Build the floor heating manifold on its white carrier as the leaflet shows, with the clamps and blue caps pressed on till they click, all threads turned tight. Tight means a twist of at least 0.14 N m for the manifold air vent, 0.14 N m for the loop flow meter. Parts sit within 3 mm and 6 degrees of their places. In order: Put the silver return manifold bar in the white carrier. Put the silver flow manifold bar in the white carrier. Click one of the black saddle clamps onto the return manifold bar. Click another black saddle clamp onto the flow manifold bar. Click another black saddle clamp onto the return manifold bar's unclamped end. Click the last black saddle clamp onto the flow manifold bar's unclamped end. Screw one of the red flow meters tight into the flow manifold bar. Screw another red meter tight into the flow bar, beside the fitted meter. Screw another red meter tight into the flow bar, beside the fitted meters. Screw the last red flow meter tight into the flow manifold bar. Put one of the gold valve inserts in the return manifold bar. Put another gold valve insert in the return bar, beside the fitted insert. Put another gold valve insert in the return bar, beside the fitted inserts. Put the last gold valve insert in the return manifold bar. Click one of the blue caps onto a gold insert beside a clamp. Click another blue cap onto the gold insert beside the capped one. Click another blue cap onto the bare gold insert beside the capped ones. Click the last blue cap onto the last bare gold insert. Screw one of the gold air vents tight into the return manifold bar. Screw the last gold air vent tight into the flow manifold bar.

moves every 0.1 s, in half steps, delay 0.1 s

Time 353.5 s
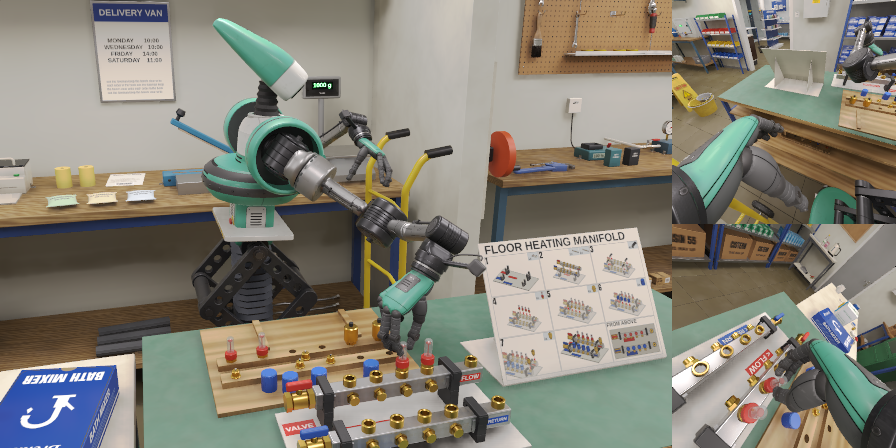C518 R530642511500600500427500432016t515531625i524562625m507562625r490542557l478541551e527616608 L523614715473584453415502553096t515512623i521394624m504394625r487393622l472396602e460617799

R498500501500390500500t500498500m500503501r501497505
R497500499499390498500r500499506l500499503
R497500499499390498500l500500502
R499498498499390498500r500501503l500500502
R499500498499388498500r500500502
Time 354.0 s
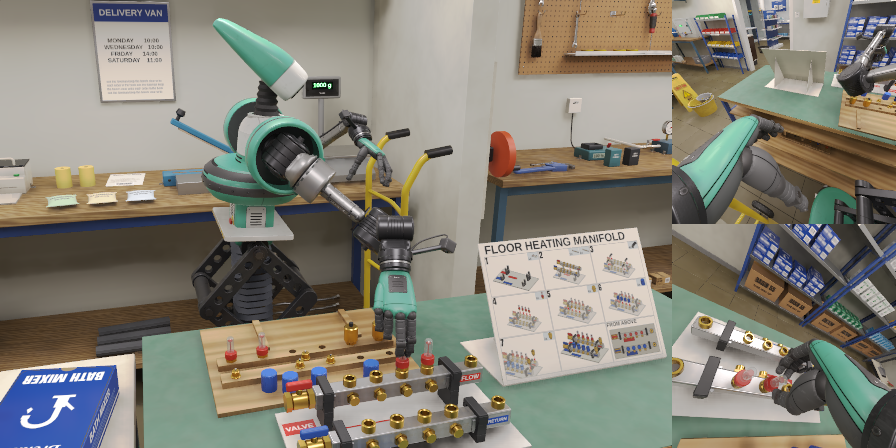C518 R530642511499600500517501401021t515529625i524565625m507565626r490540564l478539557e525622613 L523614715473584453415503553096t515512623i521394624m504394625r487393622l472396602e460617799

R499500498499388498500l500500502
R501500497501388497500r500500501
R501498497501392497500
R500498500501414497500l501500501
R501498502501440497500
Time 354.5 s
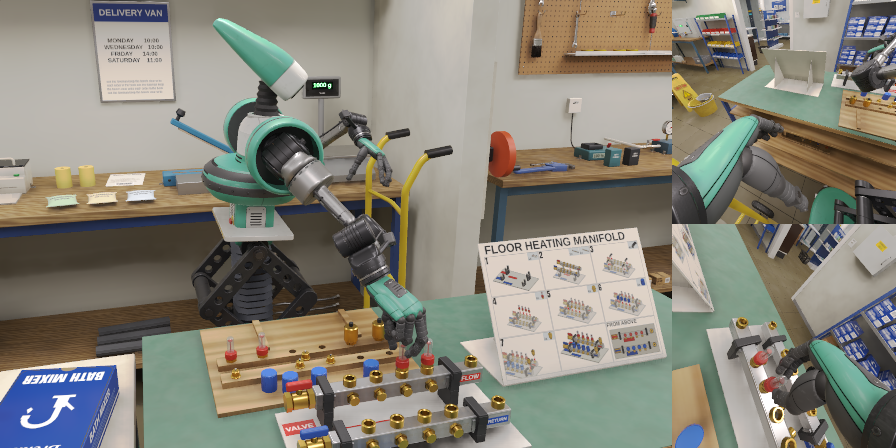C518 R530642510499600498589500454021t515529625i524565625m507565626r490540566l478539559e516621597 L523614715474584453415503553096t515512623i521394624m504394625r487393622l472396602e460617799

R501498502502466499500
R500498500502486499500
hold
R500500500502500499500
hold
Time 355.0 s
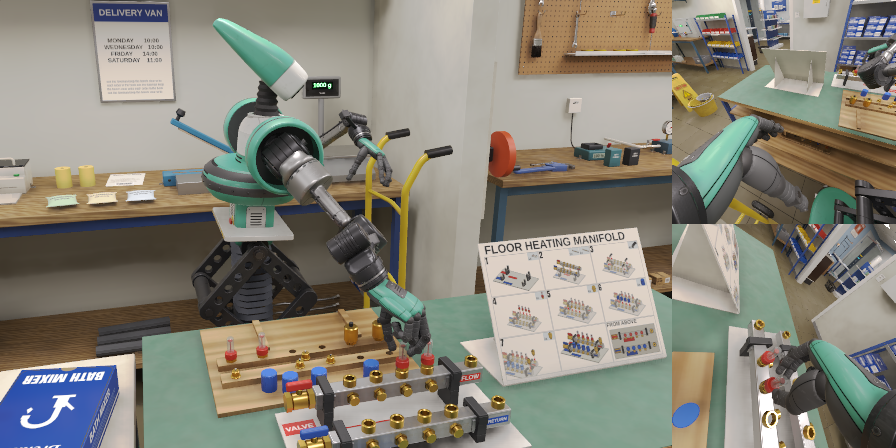C518 R530642511499600499595500469021t515529625i524565625m507565626r490540566l479539559e514620593 L523614715474584453415503553096t515512623i521394624m504394625r487393622l472396602e460617799

hold
Rt500506500i500496500m500494500
R500498500500502500500
R500498500500504500500i500496500m500494500
R500500500500506500500t500505500i500496500m500494500
R500500500500510500500t500500499i500496500m500499499
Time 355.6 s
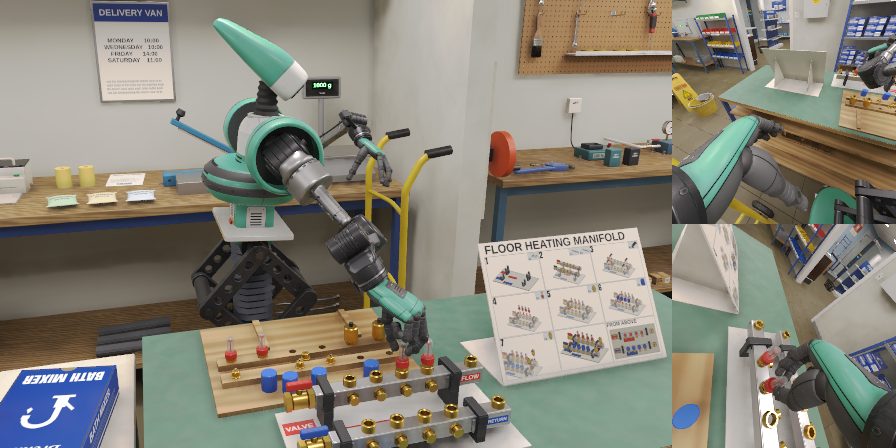C518 R530642511500600499594500467011t515534625i524560625m507559626r490540566l479539559e514620593 L523614715474584453415503553096t515512623i521394624m504394625r487393622l472396602e460617799

R500500500500518500500i500495500
R500500500500538500500t500502499i500499500m499497499
R501500502500558500500t501507499i499499499m499495499
R499498503498582501500t502512497i499498498m499493498r500500497l500500497
R499500503498598501500t502512497i499496499e538508571
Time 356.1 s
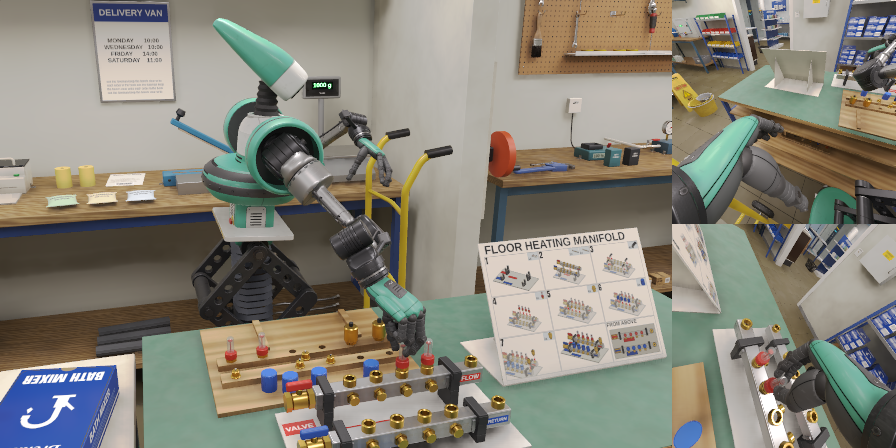C518 R530642511500600500578500438008t514535624i524558625m506557626r490540566l479539559e519623603 L523614715474584453415503553096t515512623i521394624m504394625r487393622l472396602e460617799

R501498502500604500500t502512496i499495498r500500497l501500497
R501498502500606500500t502511497i498494498m500494497r500500497l501501498
R503500501498606501500l501501498
R503498501499606503500r500500497l500500498
R500498500501606502500r500500497l500500498
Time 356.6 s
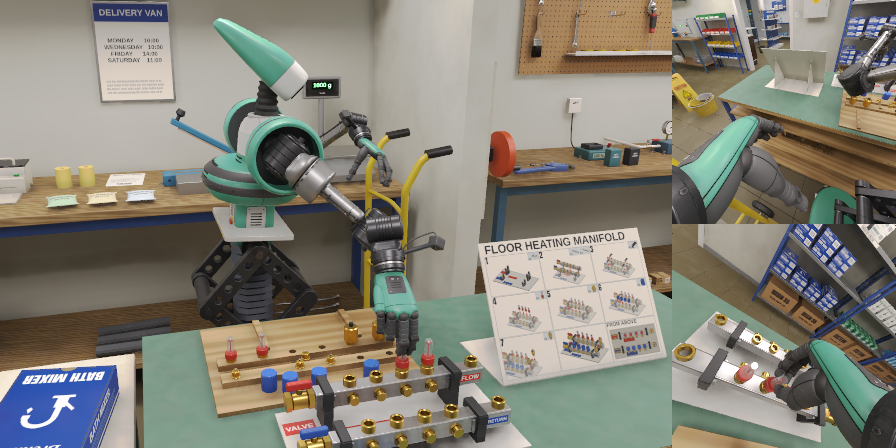C518 R530642511500600500496500400006t514536624i524559625m506557625r490540561l479540555e527621615 L523614715474584453415503553096t515512623i521394624m504394625r487393622l472396602e460617799

R500498500499608503500
R500498500499608503500r500501497l500501498
R500498500498608501500
R499498498500606500500
R499498498500602500500i499493498m500494498r499501499l500501499
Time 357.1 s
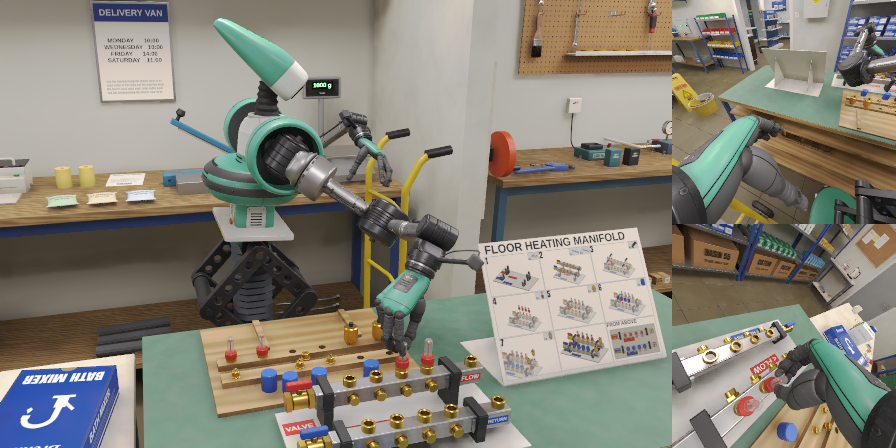C518 R530643511500600499416499446006t514536624i524559625m506557625r490541557l479541552e528610604 L523614715474584453415503553096t515512623i521394624m504394625r487393622l472396602e460617799

R497498499500584500500
R497498499500560500500
R498498501502532499500t503512496r500501499
hold
hold
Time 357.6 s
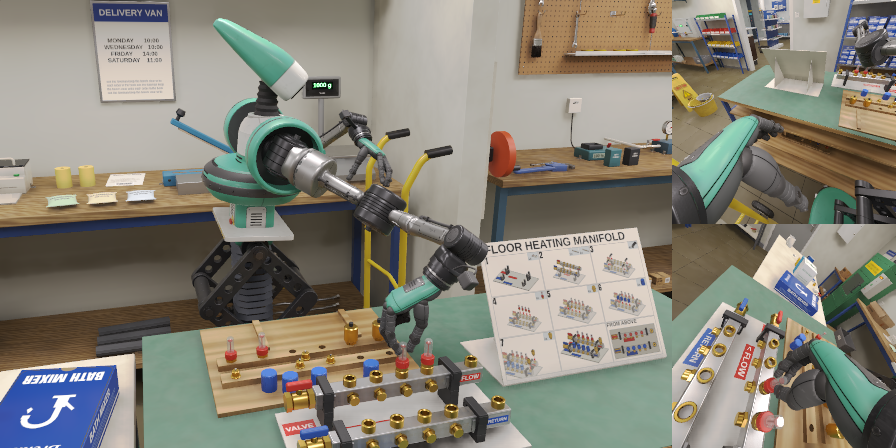C518 R530643511499600500400499498006t514535624i524558625m506556626r490542556l478542551e524600591 L523614715474584453415503553096t515512623i521394624m504394625r487393622l472396602e460617799

hold
R498498501499498498500t501506498i499497499m500498499
R500498500499492498500t499500500i500499500m500499500
R500498500501474497500t500499500i500501500m500501500
R500498500502450499500t500499500i500502500m500502500
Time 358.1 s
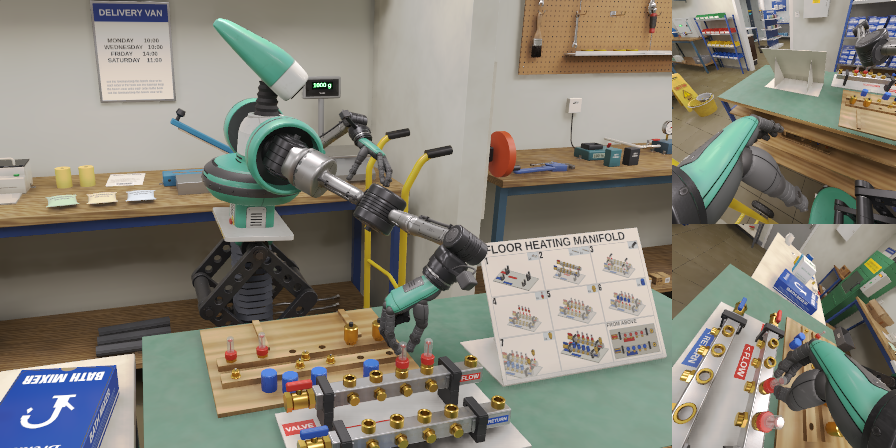C518 R530642511499600499400499494008t514534625i524558625m506556626r490542556l478542551e525602593 L523614715473584453415503553096t515512623i521394624m504394625r487393622l472396602e460617799

R500498500500422500500t500498500i500503500m500503500
R501500502500402500500t500498500i500503500m500503500
R499500503500394500500t500495500i500505500m500508499r500500503l500498502
R498500501498392501500t501496500r500499504l501497503
R497500499498390501500t501498500m500504500r500497504l501498505
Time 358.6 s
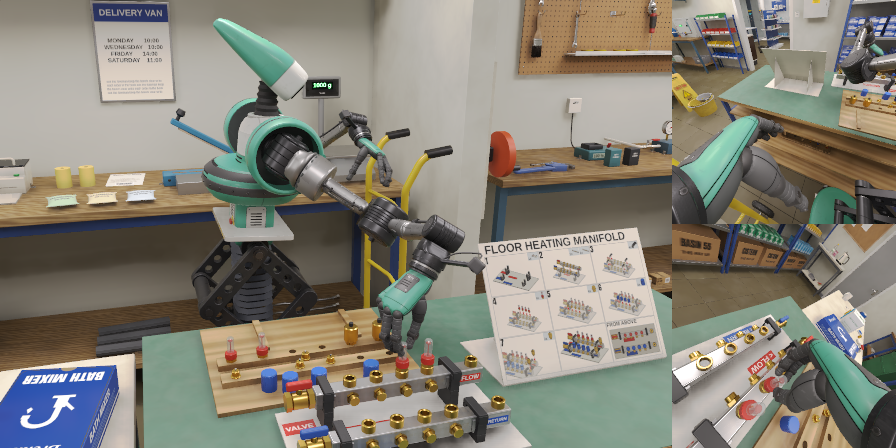C518 R530642511500600501433500426018t514530625i524563625m506563625r490542558l478541552e528617612 L523614715473584453415502553096t515512623i521394624m504394625r487393622l472396602e460617799

R497500499498390501500r500499505
R497500499499390498500
R497500499499392498500r500500504l500500502
R499500498499390498500r500500502
R499500498500390500500r500500502l500500502
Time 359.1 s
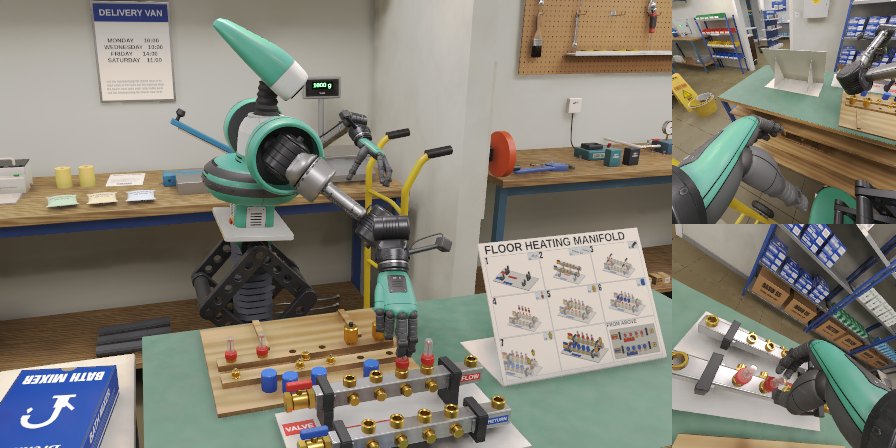C518 R530642511499600499524500403021t515529625i524565625m506565626r490540564l479539557e525621612 L523614715474584453415503553096t515512623i521394624m504394625r487393622l472396602e460617799

R502500499502390499500r500500502
R502500499502394499500l500500502
R500500500502414496500
R500498500502438496500
R500498500503466498500
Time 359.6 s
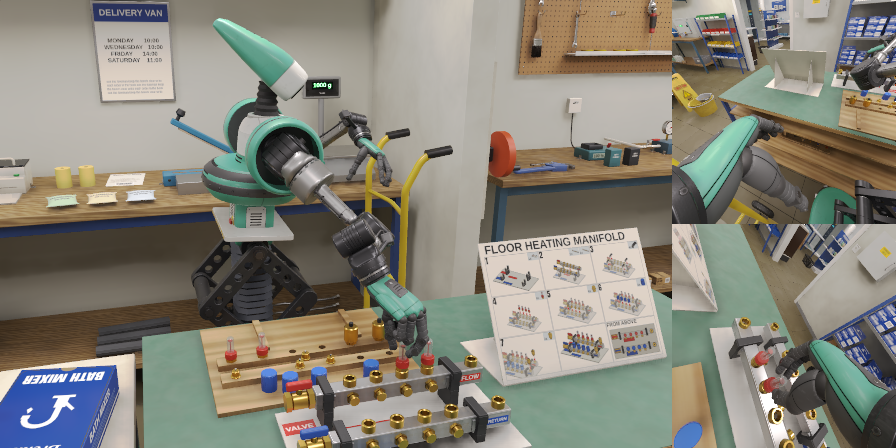C518 R530642511499600499590500456021t515529625i524565625m506565626r490540566l478539560e517619596 L523614715474584453415503553096t515512623i521394624m504394625r487393622l472396602e460617799

R500498500502486499500
R501500502
hold
hold
Rt500506500i500495500m500494500
R500500500500502500500
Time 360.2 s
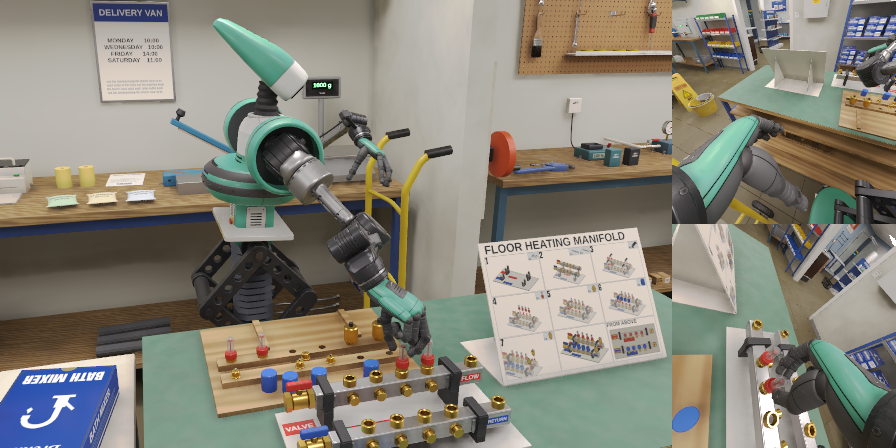C518 R530642511500600499594500465021t515529625i524565625m506565626r490540566l478539560e516619594 L523614715474584453415503553096t515512623i521394624m504394625r487393622l472396602e460617799

R501500502500504500500t500506500i500495500m500494500
R501500502500506500500t500506500i500495500m500494500
R500500500500510500500t500501500i500495500m500494500
R500500500500518500500i499494500m500499499
R500500500500538500500t501506498i499498499m500497498
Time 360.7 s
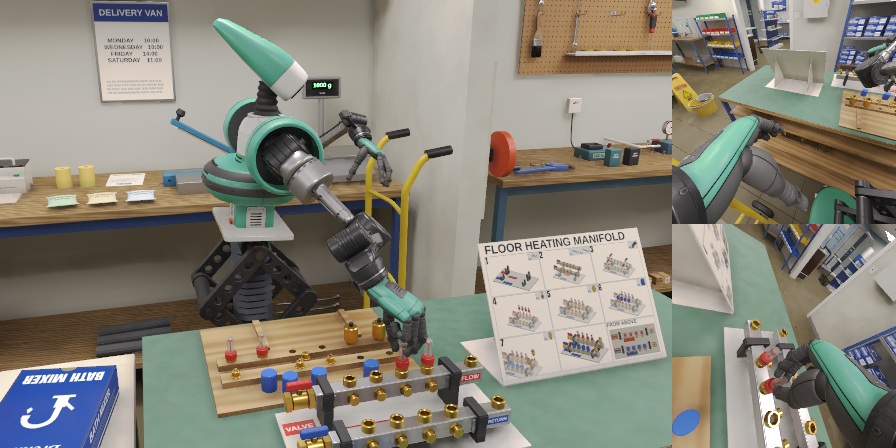C518 R530642511500600499591500460009t514534625i524557626m506558627r490540566l478539560e517619596 L523614715474584453415503553096t515512623i521394624m504394625r487393622l472396602e460617799

R498500501500560500500t502511497i499498499m500495498r500500499l501500499
R499500503501586502500t502515496i499497498m499493497r500500497l501500497
R499500503501608502500t503515496i499495498m499492497e538504575
R501500502498618501500i499494498m499491496r500500497l501500497
R501500502498622501500i498493498r500500497l501500497
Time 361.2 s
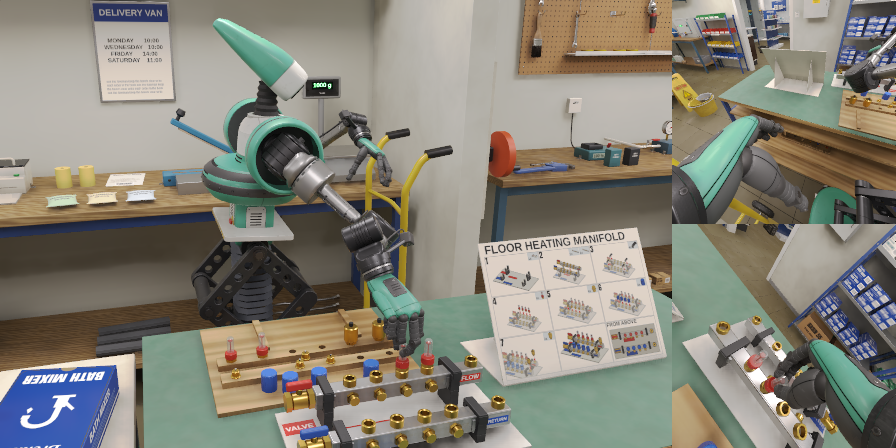C518 R530642511500600500543500410006t514537625i524558626m506558626r490540564l479539557e525621612 L523614715474584453415503553096t515512623i521394624m504394625r487393622l472396602e460617799

R500500500499622503500r500500497
R500500500499620503500
R500500500499620503500t502512496i498492497r500500497l500500498
R500500500500622500500
R499500498500622500500
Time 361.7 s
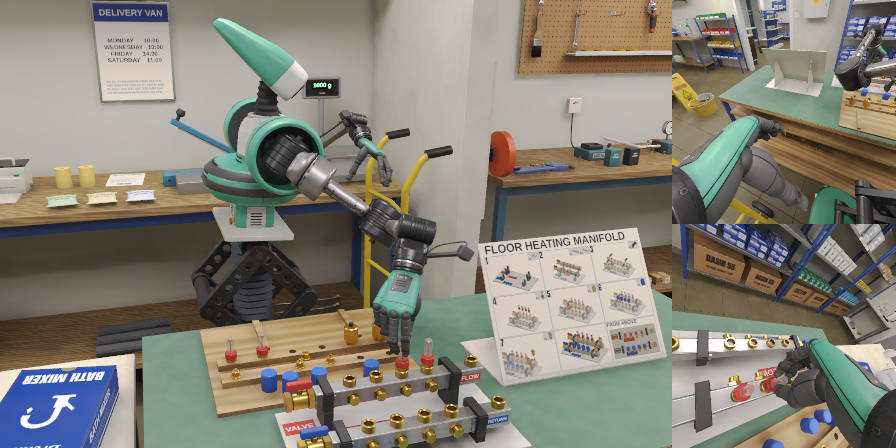C518 R530643511500600500441500420006t515537625i524558626m506557626r490540560l479539554e530614611 L523614715474584453415503553096t515512623i521394624m504394625r487393622l472396602e460617799

R499500498501616502500m500493497r500501498l500501499
R498498501501592502500
R498498501500564500500
R498498501500532500500t502514496i499494498r499501499l500501499
hold
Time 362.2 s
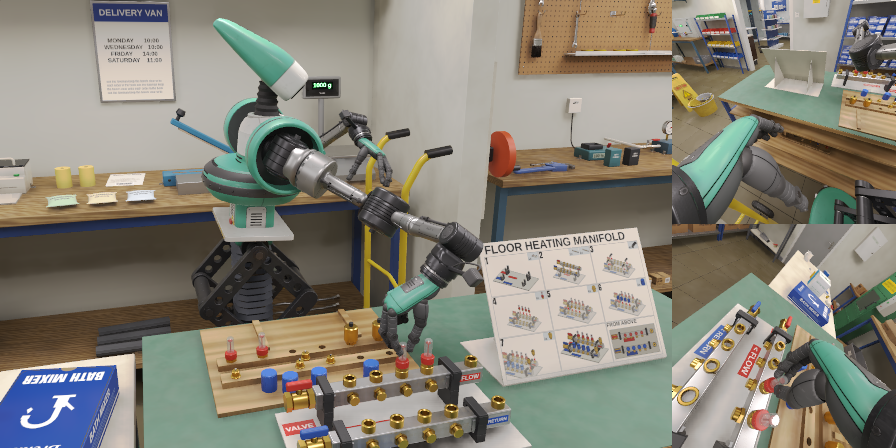C518 R530643511499600499401499488006t513536625i524556625m506557626r490541557l479540552e526602594 L523614715474584453415503553096t515512623i521394624m504394625r487393622l472396602e460617799

hold
R497500502501500497500t504514496r500501499l500501499
hold
hold
R498498501500498500500t503511497i498496499m500495498
